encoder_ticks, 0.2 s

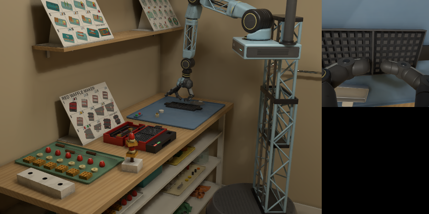R joints 51 70 2 106 -23 -3 2, 453 -443 62, 11 -6 -99, 86 -49 13, 17, tips 0 -21 158, 30 124 157, 0 19 161, -30 123 159. Torso joints 842. Camera 612 2224 825, 0 -96 -29, -100 0 0
2627,2844,2065,3256,1791,2011,2066,17,0,-21,158,30,124,157,0,19,161,-30,123,159,842

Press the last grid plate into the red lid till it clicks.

2638,2858,2068,3244,1780,2002,2056,17,0,-21,158,30,124,158,0,18,161,-30,125,157,843
